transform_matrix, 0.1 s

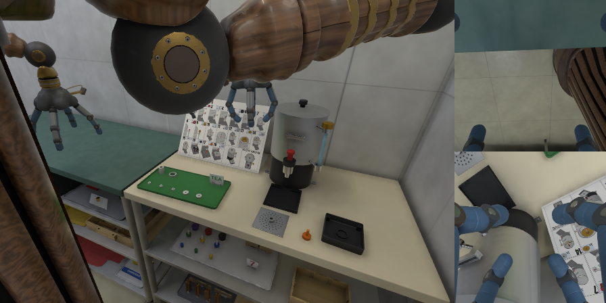R 595 -189 284, 3 -9 -100, 97 26 1, 76, tips 0 -48 179, 48 0 179, 0 48 179, -48 0 179. L 354 475 188, 1 0 -100, 68 -74 0, 195, tips 0 110 179, 110 0 179, 0 -110 179, -110 0 179. Base. Camera -147 -403 548, 82 34 -46, 39 -92 2
right matrix: -0.254 0.967 0.029 0.595 0.963 0.256 -0.088 -0.189 -0.092 0.006 -0.996 0.284; gripper: 0.076; thumb: 0.000 -0.048 0.179; index: 0.048 0.000 0.179; middle: 0.000 0.048 0.179; ring: -0.048 0.000 0.179
left matrix: 0.736 0.677 0.008 0.354 0.677 -0.736 0.004 0.475 0.008 0.003 -1.000 0.188; gripper: 0.195; thumb: 0.000 0.110 0.179; index: 0.110 0.000 0.179; middle: 0.000 -0.110 0.179; ring: -0.110 0.000 0.179
base: 0.000 0.000 0.000

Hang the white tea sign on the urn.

right matrix: -0.206 0.978 0.021 0.579 0.976 0.207 -0.063 -0.165 -0.066 0.008 -0.998 0.241
